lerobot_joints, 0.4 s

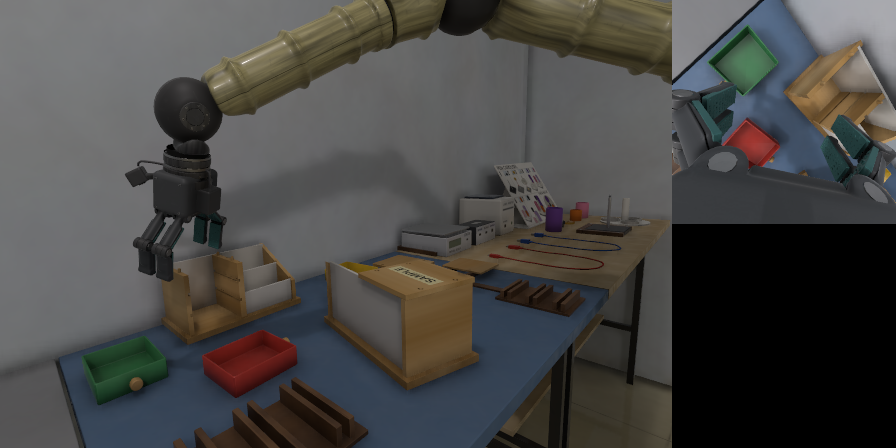R joints 114 -5 40 60 -58 -58 46, 971 95 169, 30 -12 -95, 6 -99 15, 112. Torso joints 621. Base. Camera 542 537 306, 35 -92 -16, -94 -34 -5
{"j1.pos": 113.8, "j2.pos": -5.0, "j3.pos": 39.7, "j4.pos": 60.4, "j5.pos": -58.4, "j6.pos": -57.6, "j7.pos": 46.4, "grip.pos": 100, "t1.pos": 620.5, "forward.pos": 0.0, "left.pos": 0.0, "turn_left.pos": 0.0}

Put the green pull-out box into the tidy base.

{"j1.pos": 111.5, "j2.pos": -16.3, "j3.pos": 33.3, "j4.pos": 51.7, "j5.pos": -58.0, "j6.pos": -56.8, "j7.pos": 75.3, "grip.pos": 100, "t1.pos": 620.3, "forward.pos": 0.0, "left.pos": 0.0, "turn_left.pos": 0.0}
